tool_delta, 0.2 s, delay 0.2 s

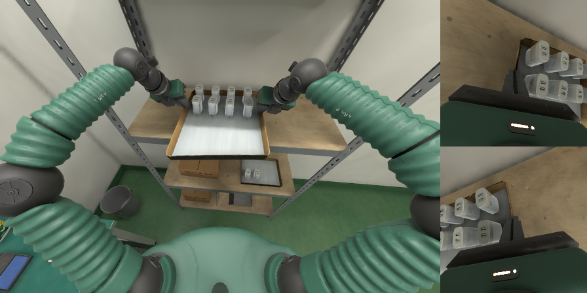R 165 371 477, -11 80 59, 98 18 -6, 3. L -139 374 506, 29 81 50, 96 -26 -13, 6. Base. Head 0 52. Camera 1544, 0 79 61, 100 0 0

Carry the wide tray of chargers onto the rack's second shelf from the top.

R500500499500500499497 L499501499501500501494 B556508458
